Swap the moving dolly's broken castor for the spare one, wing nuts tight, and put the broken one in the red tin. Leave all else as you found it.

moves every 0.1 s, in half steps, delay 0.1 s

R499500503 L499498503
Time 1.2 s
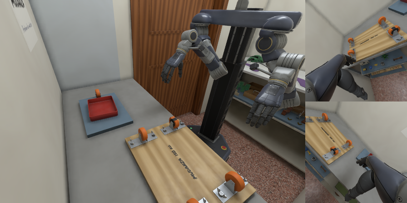C532 R532580441500600500428500431096t515488623i521606624m504606625r487607622l472604602e605578472 L607590369500600500572500569096t515512623i521394624m504394625r487393622l472396602e675593412

B505501495
B516503482
R498500501 B529505467
B538507459
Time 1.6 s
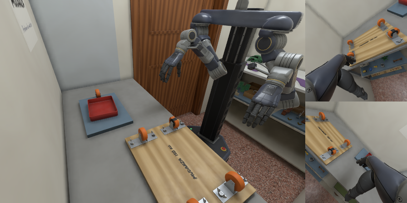C532 R526580441500600500424500435096t515488623i521606624m504606625r487607622l472604602e600578468 L597589366499600500576501565096t515512623i521394624m504394625r487393622l472396602e667592404

B538507459
B530505467
B516503483
hold
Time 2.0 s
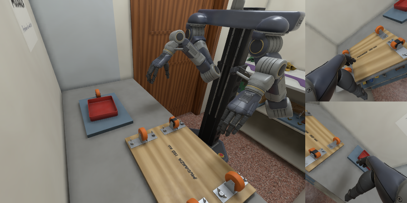C532 R510581439501600501418501442096t515488623i521606624m504606625r487607622l472604602e589578460 L574590357501600501582499558096t515512623i521394624m504394625r487393622l472396602e649592390

hold
hold
hold
hold
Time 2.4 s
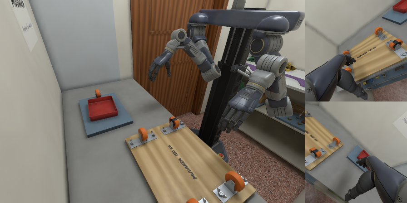C532 R513580441500600500419500442096t515488623i521606624m504606625r487607622l472604602e590578460 L577589359500600500581500558096t515512623i521394624m504394625r487393622l472396602e650592391

hold
hold
L506496506
hold
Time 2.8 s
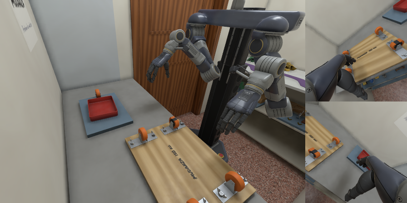C532 R512580440500600500419500442096t515488623i521606624m504606625r487607622l472604602e589578460 L576589359500600500581500558096t515512623i521394624m504394625r487393622l472396602e650593391

hold
Rt509505502i500504498m500501500
Rt540530500i501512494m500511498r500505499l500501499
Rt559560485i504528483m500527493r498515494l497504497
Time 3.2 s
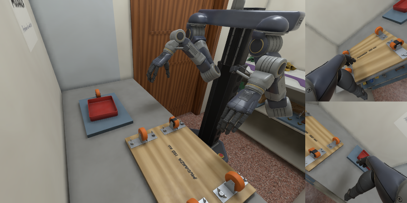C532 R512580440500600500419500442096t520490624i521606624m504607625r487607622l472604602e589578460 L576590359500600500581500558096t515512623i521394624m504394625r487393622l472396602e650593391

Rt549585465i505536474m500535486r497524488l493512491
Rt508588452i505530476m500530483r496526484l489518485
Rt483562463i503514486l491516485
Rt483529482m501509492l494510488
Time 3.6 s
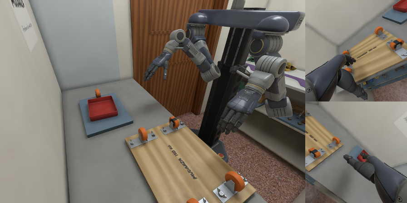C532 R512580440500600500419500442044t575584587i526642599m504644610r484634608l464617593e589578460 L576590359500600500581500558096t515512623i521394624m504394625r487393622l472396602e650593391

Rt491507496i498494506m500501499l498503496
Rt496492507i492471523m500477514r500486509l499500500
Rt490478512i489437530m500423513r502443515l503471516
Rt481464510i493418520m502401477r506409488l511432507
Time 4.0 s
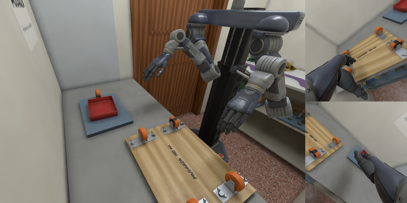C532 R512580440500600500419500442011t556593584i519616619m504620622r484619616l461616593e589578460 L576590359500600500581500558096t515512623i521394624m504394625r487393622l472396602e650593391

Rt469456499i498436506m502423457r506421456l516422477
Rt473465494i500467497m502468459r506458452l512447458
Rt482478495i500489497r502490472l507483466
Ri500499500m500498493l503498488
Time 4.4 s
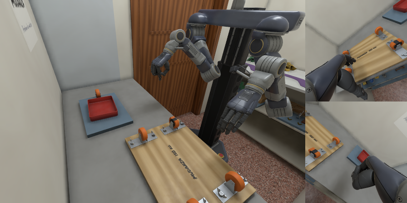C532 R512580440500600500419500442000t530551584i517549625m506544580r490541574l476538569e589578460 L576590359500600500581500558096t515512623i521394624m504394625r487393622l472396602e650593391

Rt495498497m500500495r500500494l501500495 L499498503
R501504493497494499500t499500498i500499500 L492502498500506500500
R502512478496484500500t499499498 L481506490500516500500
R501520465493474499500l500501499 L470510483500524500500
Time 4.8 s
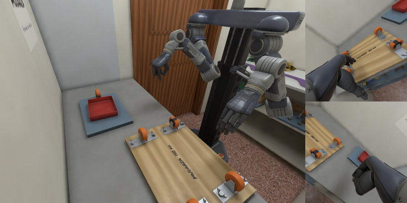C532 R512581439500600499421500439000t523545582i517549625m506544574r490540567l478538560e589578460 L575590358500600500583500555096t515512623i521394624m504394625r487393622l472396602e650592390

R503524455490468499500t499499498 L460514477500530500500
R502526451488466500500t499500499 L456514474498534501500
R502526451487464501500 L456514474498536501500
R502526451488464500500 L456514474498536501500
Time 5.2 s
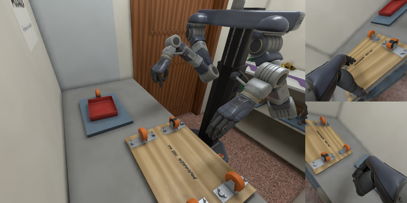C532 R513587426502600491441494420000t522544580i517547624m506544574r490540566l477539560e587581462 L565594351501600500595499530096t515512623i521394624m504394625r487393622l472396602e646588383

R502526451488466500500e486500496 L454516475501534502500
R501528449488466500500e484498495 L456516474501534502500
R503526448487464501500e478500494 L456514474498534501500
R502526451488464500500e474500494 L456514474498534501500
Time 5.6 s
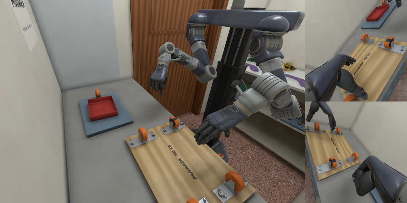C532 R513593414506599484464487407000t522544580i517547624m506544574r490540566l477539560e583581461 L555598345501600500600499504096t515512623i521394624m504394625r487393622l472396602e640582375

R502526451488464500500e470496491 L454514475498536501500
R501526449488464500500 L453514473498536501500
R501528449488466500500 L456516474499534503500
R502528446488466500500 L459518475498534501500
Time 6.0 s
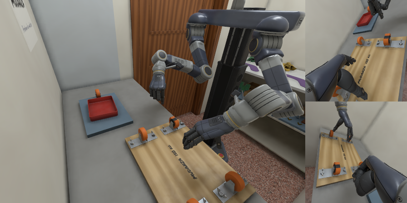C532 R514600402511597479491480402000t521544580i517547624m506544574r490540566l477539560e576580459 L544601339500600500597500477096t515512623i521394624m504394625r487393622l472396602e630574369

R503530443486464499500 L460522477500534500500
R502534442486464499500 L467542482500528500500
R502538437488466500500 L477568488498516501500
R502534442491470500500 L490578494498506501500
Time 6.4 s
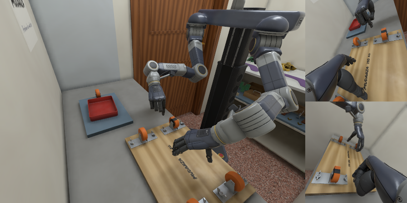C532 R514606390518595475514472405000t521544580i517547624m506544574r490540566l477539560e569578457 L537609334501600500591500458096t515512623i521394624m504394625r487393622l472396602e620569366

R503526452491476500500 L497574499498502501500e487512510
R502514471494484501500 L502556503e492508507
L502536503
R501500502498500501500 L502524503
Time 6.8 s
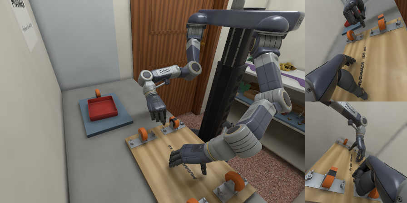C532 R515611380522594474529468410000t521544580i517547624m506544574r490540566l477539560e558573455 L536625333500600500590500457096t515512623i521394624m504394625r487393622l472396602e617571369

L502520503
L502520503
L502526503
R498500501 L502528503
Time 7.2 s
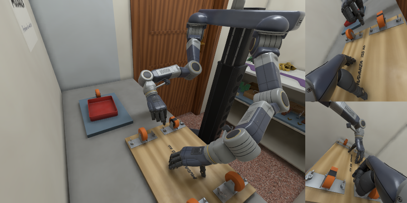C532 R515611381522594473529467410000t521544580i517547624m506544574r490540566l477539560e558573455 L536627333498600500590502457096t515512623i521394624m504394624r487393622l472396602e616572369

hold
Lm499499502
hold
Lt500498501
Lm498498502
Lm498498502
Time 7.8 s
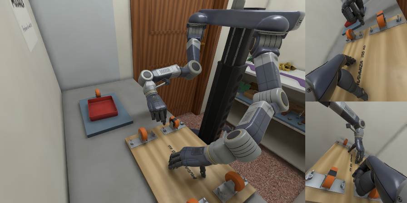C532 R515611381522594473529467410000t521544580i517547624m506544574r490540566l477539560e558573455 L536627333497600500590503457096t515513623i521394624m505395625r487393622l472396602e616572370

R497500499 Lt499497501
hold
Lm497498502
R498500501 Lm497497502
hold
R500506500 Lt499497501
R501524497 Lm497497501
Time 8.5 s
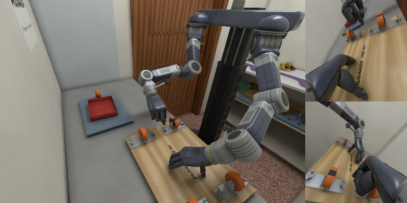C532 R515611381522594473529467410000t521544580i517547624m506544574r490540566l477539560e558573455 L536626333496600500590504457096t515513623i521394624m505394626r487393622l472396602e616572370

R500540496
R501548497e496506505
R501548497e497506504 Lm496497501
R499538498 Lm496496500
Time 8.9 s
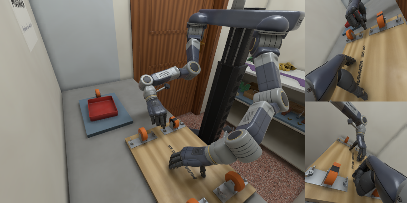C532 R515620380522594473529467410000t521544580i517547624m506544574r490540566l477539560e557575456 L536626333496600500590504457096t515513623i521394624m505394626r487393622l472396602e616572370

R498524501 Lt500497501
R505512504
R508504507
R511500508
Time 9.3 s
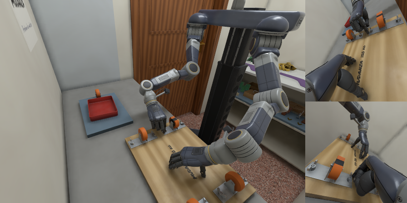C532 R516624380522594473529467410000t521544580i517547624m506544574r490540566l477539560e557576457 L536626333496600500590503456096t515513623i521394624m504394625r487393622l472396602e616572370

R511500508
R516502507
R519502510i500499500
R525502511 Lt499496501
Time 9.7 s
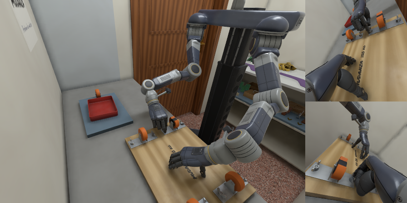C532 R517624382520594472528467410000t521544580i517551625m506544574r490540566l477539560e561578458 L536627333496600500590503456096t516513623i521394624m505395625r487393622l472396602e616572369

R531504510i501495499 Lm496495500
R536504512i501492498 Lm495494501
R538502511i502490497
Ri502489497 Lt498494502m495493501
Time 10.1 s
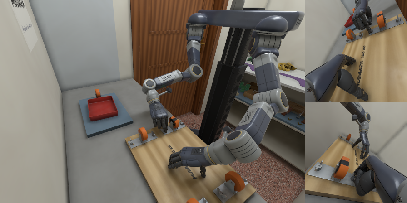C532 R518624383520594472527467409000t521544580i516555626m506544574r490540566l477539560e563580459 L536627333496600500590503456096t516514622i521394624m505395625r487393622l472396602e616573369

hold
R496504500i500499500
L497528504m497496500
R497502504i499502501 Lt500497501
